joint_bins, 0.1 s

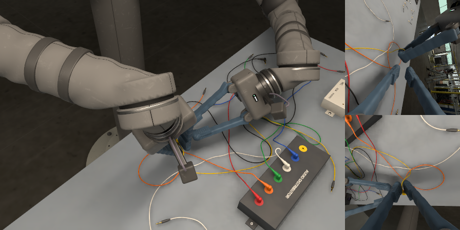R joints 85 17 -95 67 141 -95 62, 568 -9 62, -27 31 -91, 16 -92 -36, 4. L joints 36 33 -39 91 125 -78 18, 538 37 63, 0 -91 -42, -50 -36 79, 14. Camera 923 -159 594, -62 23 -75, 36 93 0

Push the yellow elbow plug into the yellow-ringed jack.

127 127 129 123 133 127 129 0 127 128 129 129 127 128 126 29
